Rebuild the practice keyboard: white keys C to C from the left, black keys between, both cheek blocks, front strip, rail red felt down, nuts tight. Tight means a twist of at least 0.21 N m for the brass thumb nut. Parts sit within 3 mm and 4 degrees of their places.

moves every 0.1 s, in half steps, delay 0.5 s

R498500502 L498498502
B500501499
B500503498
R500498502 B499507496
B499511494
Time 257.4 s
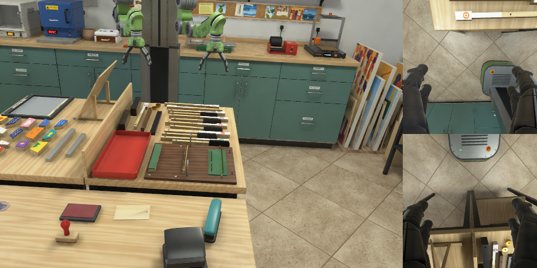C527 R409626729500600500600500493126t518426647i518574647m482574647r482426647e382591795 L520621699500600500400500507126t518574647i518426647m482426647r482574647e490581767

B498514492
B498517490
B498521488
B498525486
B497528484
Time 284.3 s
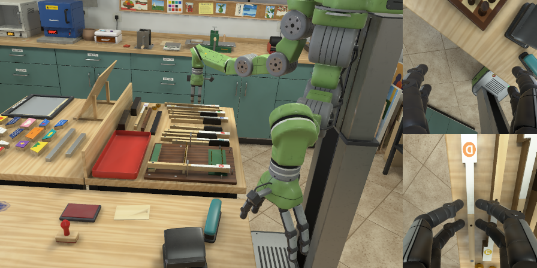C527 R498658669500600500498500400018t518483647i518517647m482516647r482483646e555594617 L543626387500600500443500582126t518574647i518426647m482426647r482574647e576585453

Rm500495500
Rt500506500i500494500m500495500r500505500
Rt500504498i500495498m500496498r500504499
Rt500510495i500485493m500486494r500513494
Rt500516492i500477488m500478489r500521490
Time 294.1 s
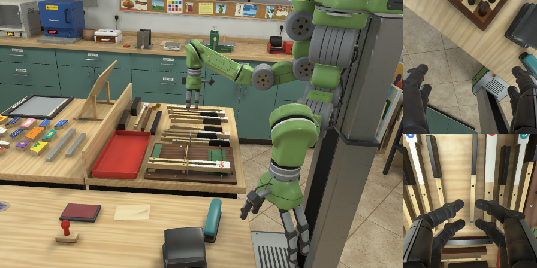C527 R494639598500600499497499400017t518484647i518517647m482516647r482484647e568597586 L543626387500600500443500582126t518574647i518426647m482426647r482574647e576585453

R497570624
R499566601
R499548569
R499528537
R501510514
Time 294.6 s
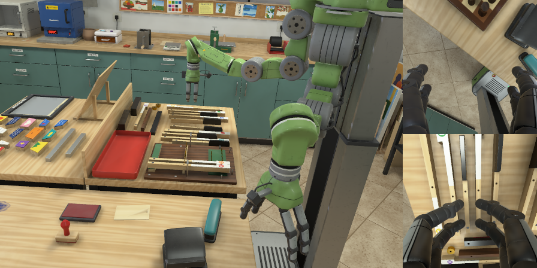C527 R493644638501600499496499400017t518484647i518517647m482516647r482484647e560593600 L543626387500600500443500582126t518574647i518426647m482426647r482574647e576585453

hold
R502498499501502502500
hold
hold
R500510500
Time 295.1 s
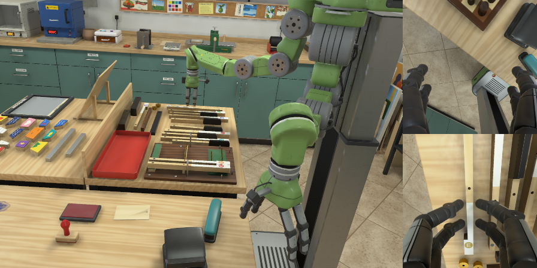C527 R492657657501600499496499400017t518484647i518517647m482516647r482484647e554594612 L543626388500600500443500582126t518574647i518426647m482426647r482574647e576585453

R500518500
R502524499
R502522499
R502518499
R502510499t500503500i500497500m500497500r500503500
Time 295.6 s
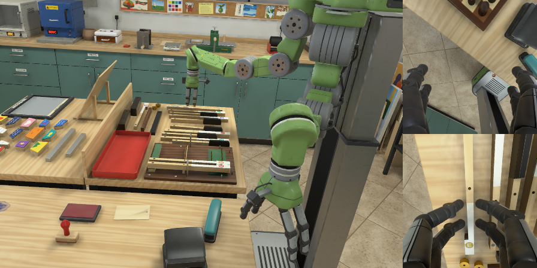C527 R492658657500600500495500400017t518484647i518517647m482516647r482484647e554595612 L543626387500600500443500582126t518574647i518426647m482426647r482574647e576585453

R502504499t500505500i500495500m500494500r500505500
Rt500505500i500495500
Rt500505500i500494500m500494500r500505500
Rt500504498i500494498m500494497r500505498
Rt500510495i500485493m500484492r500514493
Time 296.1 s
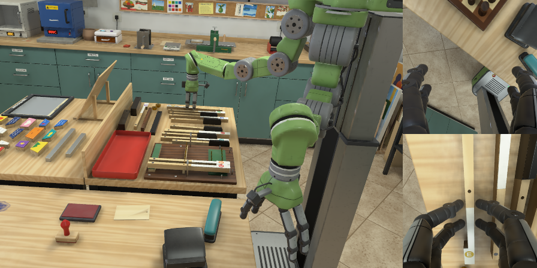C527 R492663657500600500495500400017t518484647i518517647m482516647r482484647e554596612 L543626387500600500443500582126t518574647i518426647m482426647r482574647e576585453

Rt500516492i500477488m500476487r500523488
Rt500517491i500476487m500475487r500524487
Rt500517492r500524488
Rm500476488
hold
hold
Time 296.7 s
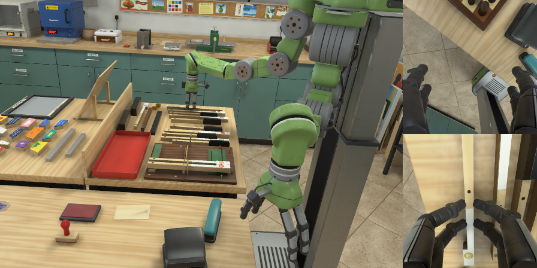C527 R492664657500600500495500400008t518488647i518512647m482512647r482488646e554597612 L543626387500600500443500582126t518574647i518426647m482426647r482574647e576585453

R502484493500494500500
R503464480500486500500
R504436451500468500500
R508416422500450500500
R508408394500432500500
R509412374499420498500
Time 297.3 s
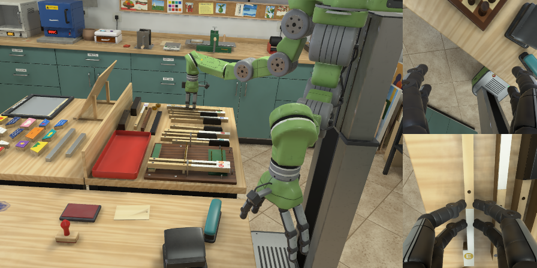C527 R492663657500600500496500400008t518488646i518512646m482512646r482488646e554597612 L543626387500600500443500582126t518574647i518426647m482426647r482574647e576585453

R508436366499414498500
R508464368499412498500
R510486367499412496500
R510494367499412496500
R509500365499412498500e523504459
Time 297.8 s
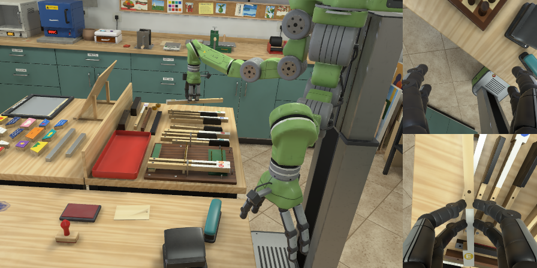C527 R493645638499600500538501407007t518488646i518512646m482512646r482488646e560594602 L543626387500600500443500582126t518574647i518426647m482426647r482574647e576585453

R509500365497412499500e518508463
R511500365497412499500e513510467
R511498365497412499500e507504467
R510500367498414501500
R510500367498414501500
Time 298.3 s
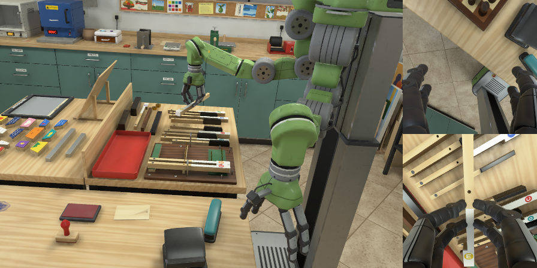C527 R494637602500600501593501462007t518488646i518512646m482512646r482488646e568590588 L543626387500600500443500582126t518574647i518426647m482426647r482574647e576585453

R510500367500412500500
R510500367497412499500
R512508366497412499500
R512522366498414501500
R510542378498420501500
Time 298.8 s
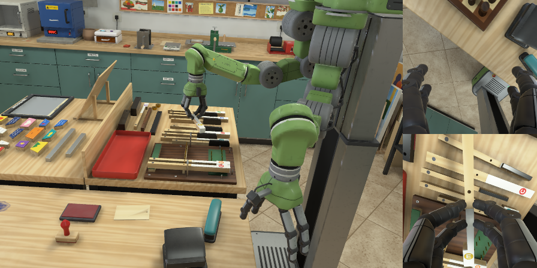C527 R496638566499600501592500540007t518488646i518512646m482512646r482488646e571592579 L543626387500600500443500582126t518574647i518426647m482426647r482574647e576585453

R509556391498428501500
R508550422496448501500
R507534452496468501500
R505516479496484501500
hold
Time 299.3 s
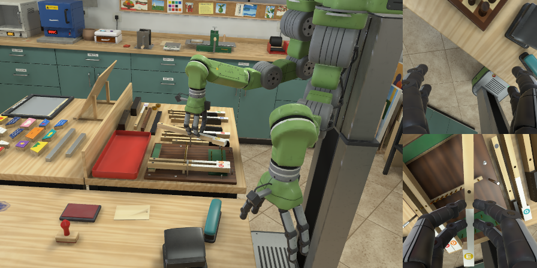C527 R499641531500600501536499593007t518488646i518512646m482512646r482488646e567590568 L543626387500600500443500582126t518574647i518426647m482426647r482574647e576585453

hold
hold
hold
R501500502499500503500
R501502502
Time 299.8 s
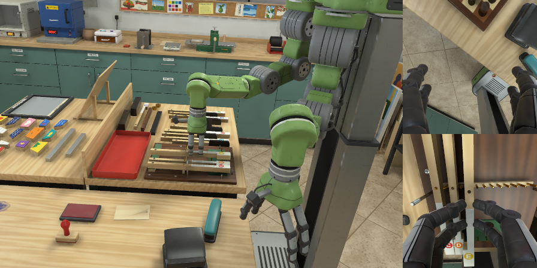C527 R500651516500600501502499600007t518488646i518512646m482512646r482488646e563592560 L543626387500600500443500582126t518574647i518426647m482426647r482574647e576585453

R503504501
R501506502
R501506502
R501508502
R503508501
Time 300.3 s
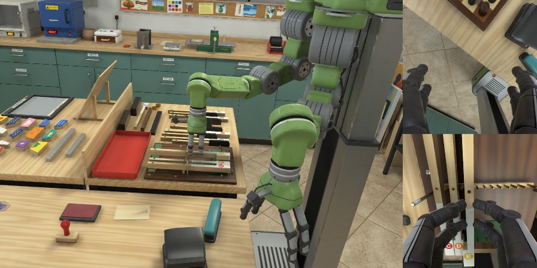C527 R500651516500600500502500600007t518488646i518512646m482512646r482488646e563592560 L543626387500600500443500582126t518574647i518426647m482426647r482574647e576585453

R503508501
R503508501
R501506502
R501502502
hold
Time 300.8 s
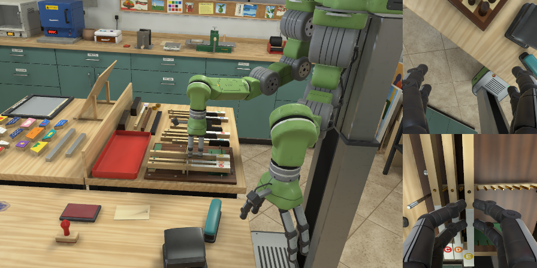C527 R499653516499600500502500600007t518488646i518512646m482512646r482488646e564593560 L543626387500600500443500582126t518574647i518426647m482426647r482574647e576585453

hold
Rt500508496i500487494m500488495r500512495
Rt499500500i500499500m500499500r500501500
Rt500499500i500501500m500501500r500499500
Rt500499500i500501500m500501500r500499500
Rt500498499i500502499m500502499r500498499
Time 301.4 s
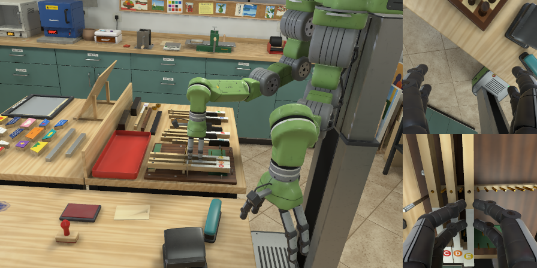C527 R499655516499600500502500600008t518488646i518512646m482512646r482488646e564594560 L543626387500600500443500582126t518574647i518426647m482426647r482574647e576585453

Rt500498500i500502500m500502500r500498500
Rt500497500i500503500m500503500r500497500
Ri500503500m500503500
R503496503
R503492501
R501482508500506500500
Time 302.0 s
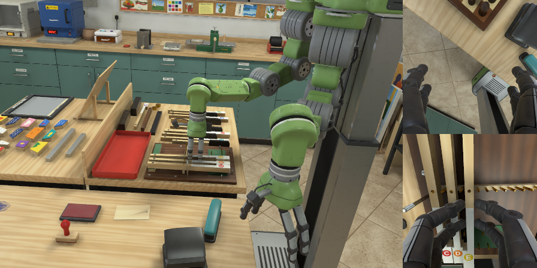C527 R499655516499600500502500600013t518486646i518514647m482514646r482486646e564594560 L543626387500600500443500582126t518574647i518426647m482426647r482574647e576585453

R501470523500514500500
R498454550500532500500t500501499i500497499m500497499r500502499
R495436579500556500500t500505498i500491497m500492497r500508497
R490438607500574500500t500501499i500497499m500498499r500502499
R490460622501586497500t500505499i500493498m500493498r500507498
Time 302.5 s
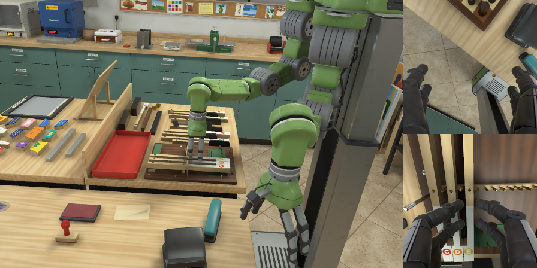C527 R500654516499600500502501600018t518483646i518517647m482517646r482483646e564594560 L543626387500600500443500582126t518574647i518426647m482426647r482574647e576585453

R491482630501592497500t500508498i500489496m500488496r500512496
R491494635501594497500t500509497i500488495
R492500638501594497500t500495502i500507503m500507503r500493503
R494500638502592499500e508504536
R497502641504594499500
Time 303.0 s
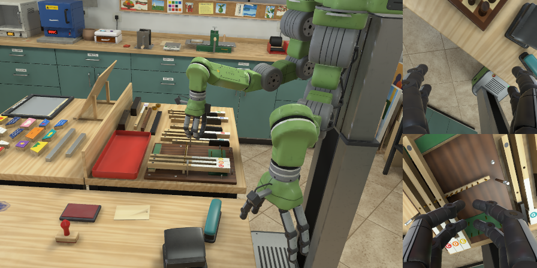C527 R498642531498600499539502592010t518486645i518512645m482512645r482488644e567592567 L543626387500600500443500582126t518574647i518426647m482426647r482574647e576585453

R498500638502594499500
R498500638502594499500
R499500640502594499500i500501500
R501502639502592499500
R503504639502592499500
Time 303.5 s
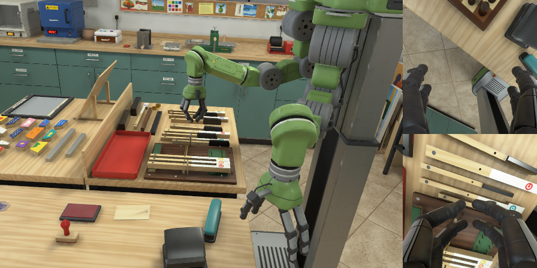C527 R496639570499600499597501523012t518485646i518513646m482513646r482487646e571594578 L543626387500600500443500582126t518574647i518426647m482426647r482574647e576585453

R505516638502594499500
R506534635502594499500
R507552628502590499500
R507568617502582499500
R505566595503566501500
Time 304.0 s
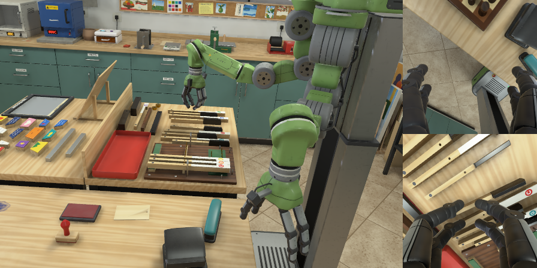C527 R495640606500600499581500442016t518484646i518516647m482516647r482484647e569596587 L543626387500600500443500582126t518574647i518426647m482426647r482574647e576585453

R503548563503546501500
R505526535501526504500
hold
R503500503503502501500
hold
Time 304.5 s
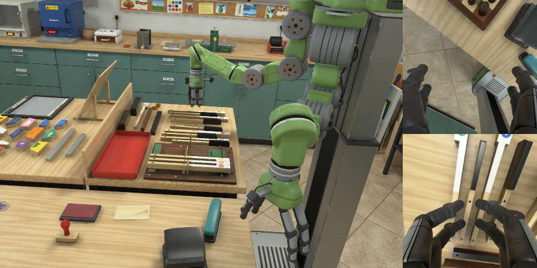C527 R497652639501600499515499401016t518484646i518516647m482516647r482484647e562601600 L543626387500600500443500582126t518574647i518426647m482426647r482574647e576585453

R500500500
R500506500
R500514500
R500522500
R502526499
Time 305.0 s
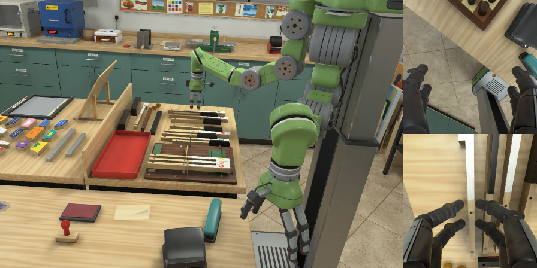C527 R497657646500600500498500400016t518484646i518516647m482516647r482484647e562604604 L543626387500600500443500582126t518574647i518426647m482426647r482574647e576585453

R502520499
R502512499
R501504502t500505500i500495500m500495500r500505500
hold
R503500501i500495500m500495500r500505500
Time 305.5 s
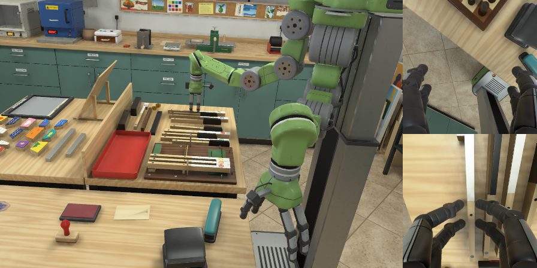C527 R497661645500600500498500400016t518484646i518516647m482516647r482484647e561605604 L543626387500600500443500582126t518574647i518426647m482426647r482574647e576585453

Rt500501500i500499500m500499500r500501500
Rt500506497i500490496m500490496r500510496
Rt500513494i500481491m500481491r500519491
Rt500517492i500475487m500475487r500525487
hold
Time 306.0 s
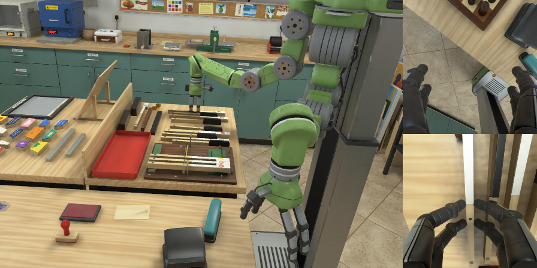C527 R497663645500600500498500400010t518487647i518513647m482513647r482487647e561606603 L543626387500600500443500582126t518574647i518426647m482426647r482574647e576585453

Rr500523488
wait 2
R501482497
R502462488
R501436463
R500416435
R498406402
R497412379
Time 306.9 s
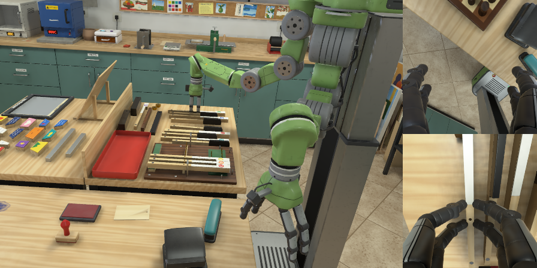C527 R497663645500600500498500400007t518489646i518512646m482512646r482489646e562606603 L543626387500600500443500582126t518574647i518426647m482426647r482574647e576585453

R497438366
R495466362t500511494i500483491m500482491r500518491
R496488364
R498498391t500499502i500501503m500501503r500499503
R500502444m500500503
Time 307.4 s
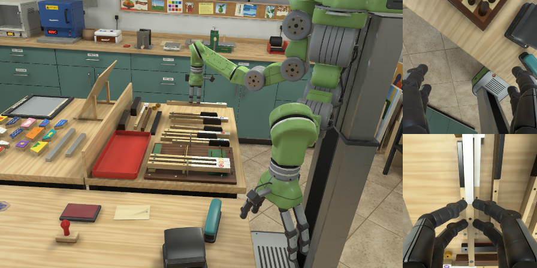C527 R496644629499600501498501400004t518490645i518510645m482510645r482491645e564602598 L543626387500600500443500582126t518574647i518426647m482426647r482574647e576585453

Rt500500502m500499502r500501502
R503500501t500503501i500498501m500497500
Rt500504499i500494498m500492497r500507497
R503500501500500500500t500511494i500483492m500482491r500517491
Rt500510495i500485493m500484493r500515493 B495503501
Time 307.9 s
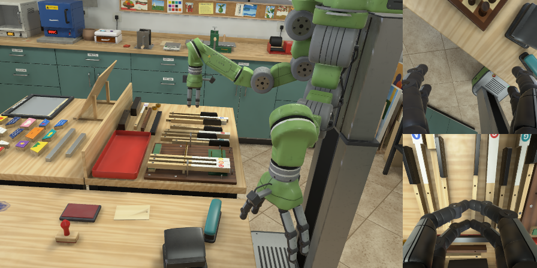C527 R495637597499600501498501400000t518493645i518506645m482507646r482494646e567600586 L543626387500600500443500582126t518574647i518426647m482426647r482574647e576585453

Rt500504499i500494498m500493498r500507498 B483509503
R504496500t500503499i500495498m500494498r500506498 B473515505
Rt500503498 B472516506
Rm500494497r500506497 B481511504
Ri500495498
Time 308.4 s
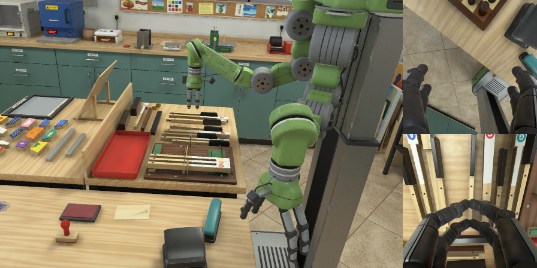C527 R495638596500600501498501400000t518494646i518505646m482505647r482494646e567601586 L543626387500600500443500582126t518574647i518426647m482426647r482574647e576585453

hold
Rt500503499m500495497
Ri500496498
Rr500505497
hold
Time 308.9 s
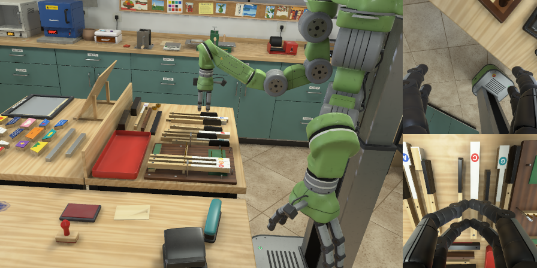C527 R507636587499600501500501400000t518493646i518505647m482506647r482494647e577600579 L559626378499600501442499581126t518574647i518426647m482426647r482574647e588585446

hold
Rt500503498
Rm500495498
hold
R500502506m500496498r500504498
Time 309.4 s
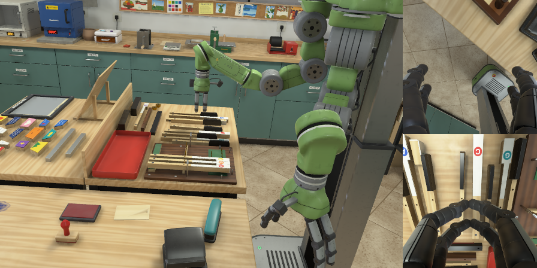C527 R504638589500600500500500400000t518493647i518505646m482506647r482494646e577600579 L555626380501600500442500581126t518574647i518426647m482426647r482574647e588585446

R506502515t500500499i500500499m500500498r500500499
R512506532t500494500i500507500m500507500r500494500e507494508 Le500502500
R521524561500502500500t500491500i500511500m500511500r500489500e516496513 Le500504500
R526544586t500492501m500510501r500490501e517512522
R533564599497504499500r500494501e521524522
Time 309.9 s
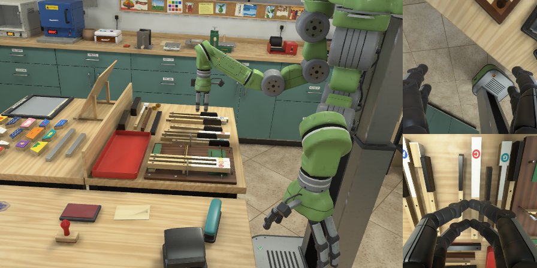C527 R504638589500600501500501400000t518492646i518505646m482506647r482494646e577600579 L555626380501600500442500581126t518574647i518426647m482426647r482574647e588585446

R534568596t500499500m500502500
R529554570
R521534544503502501500t500501500m500499500r500501500
R511514519
Ri500499500
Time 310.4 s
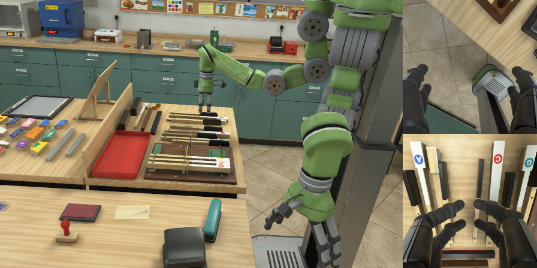C527 R508643600500600500499500400013t518485646i518514646m482515646r482485646e580601582 L556626380500600500442500581126t518574647i518426647m482426647r482574647e588586446

hold
R502500499t500501500m500499500r500501500
hold
hold
R503508501
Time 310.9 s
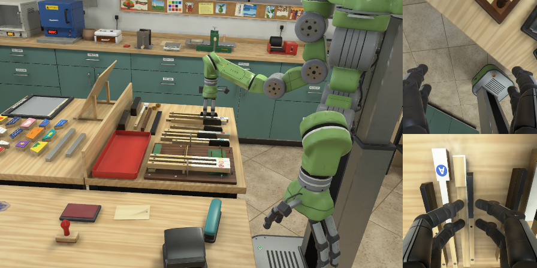C527 R514655616500600499497499400016t518484646i518516646m482516646r482484647e583606585 L556626380500600500442500581126t518574647i518426647m482426647r482574647e588586446

R502516499
R502522499
R502522499
R503518501
R501512502t500502500i500498500m500498500r500503500 L503498501
Rt500505500i500496500m500495500r500505500
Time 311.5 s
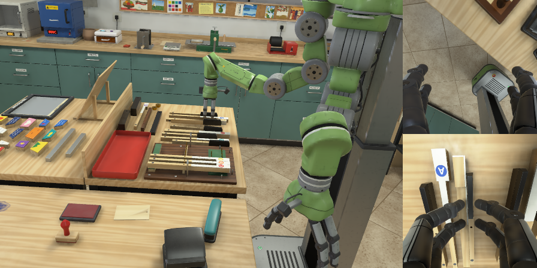C527 R514656616500600500497500400014t518485646i518515646m482515646r482485647e583606585 L556626380500600500442500581126t518574647i518426647m482426647r482574647e588586446

Rr500505500
Rt500505500i500496500m500495500r500505500
Rt500501500i500499500m500499500r500501500
Rt500505497i500492497m500491496r500508496
Rt500510495i500485493m500484492r500515492
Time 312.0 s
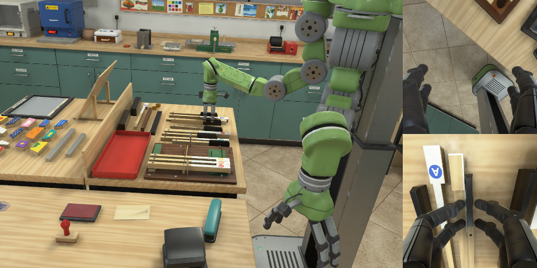C527 R514661616500600500497500400014t518486646i518515646m482515646r482485647e584608584 L556626380500600500442500581126t518574647i518426647m482426647r482574647e588586446

Rt500514493i500480490m500479489r500520489
R502498499m500480491r500519491
R504498492i500482492m500481491
R502496482
R501498470
R502498461
R502500465
R500500477
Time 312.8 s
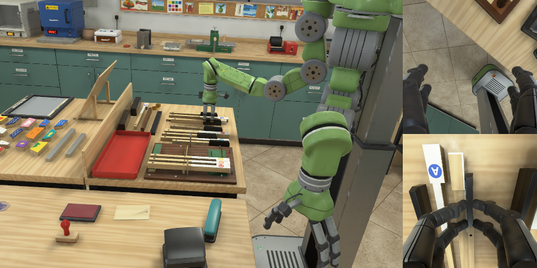C527 R514661616500600500497500400005t518490646i518511646m482511646r482490646e584608584 L556626380500600500442500581126t518574647i518426647m482426647r482574647e588586446

R502502489
hold
hold
hold
Rt500506497i500491496m500490496r500510496
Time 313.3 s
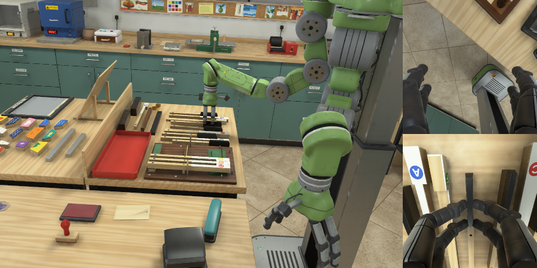C527 R514661608500600500497500400005t518490646i518511646m482511646r482490646e586609582 L556626380500600500442500581126t518574647i518426647m482426647r482574647e588586446

Rt500501500i500499500m500499500r500501500
Rt500499500i500501500m500501500r500499500
Rt500498500i500502500m500502500r500499500
Rt500498499m500502499r500498499
Ri500501500
Rt500499500m500501500
hold
R500496500t500499501r500498501
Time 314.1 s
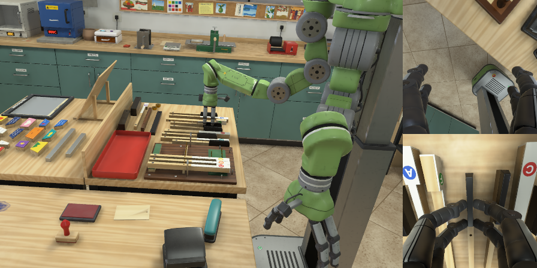C527 R514661606500600500497500400008t518489646i518513646m482513647r482488647e586609581 L556626380500600500442500581126t518574647i518426647m482426647r482574647e588586446

R500490500i500501500
R496482508t500499500
R490472519t500499500
R474468538t500498500i500502500m500502500r500498500
R453468558
R441482576
R437500582
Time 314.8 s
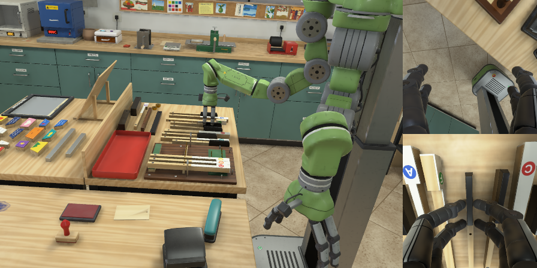C527 R514660606500600500497500400012t518486646i518514646m482514646r482486646e586609581 L556626380500600500442500581126t518574647i518426647m482426647r482574647e588586446

R447514569
R466520547
R484518525
hold
R503502501
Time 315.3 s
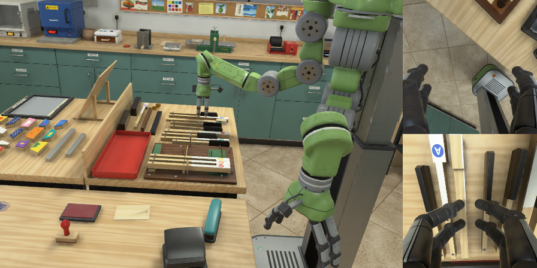C527 R505654618501600500497500400016t518484646i518516646m482516646r482484647e574603588 L556626380500600500442500581126t518574647i518426647m482426647r482574647e588586446

R502500499
hold
hold
hold
R502500499
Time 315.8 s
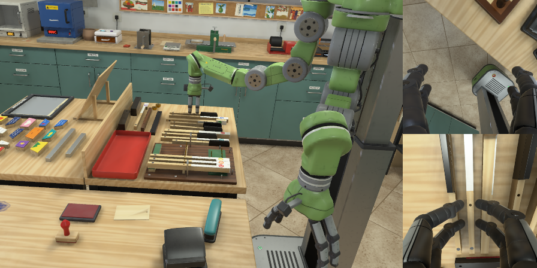C527 R496658629501600499497499400016t518484646i518516646m482516646r482484647e565601595 L556626380500600500442500581126t518574647i518426647m482426647r482574647e588586446

hold
hold
hold
R502508499500498500500
R504516499
